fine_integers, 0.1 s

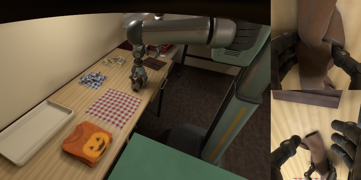R 499 -163 922, 9 -1 -100, -100 3 -9, 50, tips 0 -34 145, 23 33 147, 0 33 147, -23 33 147. L 514 55 798, -1 0 -100, 100 10 -1, 48, tips 0 30 144, 23 -26 146, 0 -35 147, -23 -32 146. Base. Camera 173 842 1446, 32 -70 -64, -91 -42 1
49942,-16274,92176,-21392,22149,-1108,5021,0,-3445,14516,2303,3298,14670,0,3346,14681,-2303,3313,14678,51373,5540,79755,-21064,-23234,150,4786,0,3033,14393,2303,-2639,14593,0,-3523,14671,-2303,-3224,14619,0,0,0

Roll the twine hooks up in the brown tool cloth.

49948,-16275,92169,-21392,22149,-1106,5037,0,-3471,14514,2303,3313,14666,0,3340,14677,-2303,3329,14674,51310,5569,79581,-21038,-23222,178,3321,0,2132,14218,2303,-2585,14572,0,-2652,14564,-2303,-2679,14536,-1,-2,0
